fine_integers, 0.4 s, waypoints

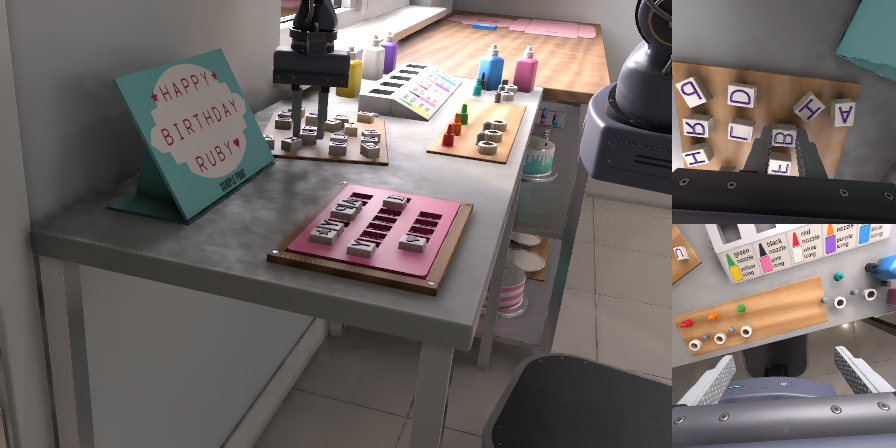R 365 -96 269, 0 0 -100, 0 -100 0, 110. L 541 316 29, 0 0 -100, 88 47 0, 25. Camera 16 1236 322, 42 -82 -39, -88 -48 6
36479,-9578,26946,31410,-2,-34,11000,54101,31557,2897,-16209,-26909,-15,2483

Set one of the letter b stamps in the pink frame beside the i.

36480,-9581,26946,31412,-7,-30,11000,53666,31832,5738,-16265,-26867,-8,1583
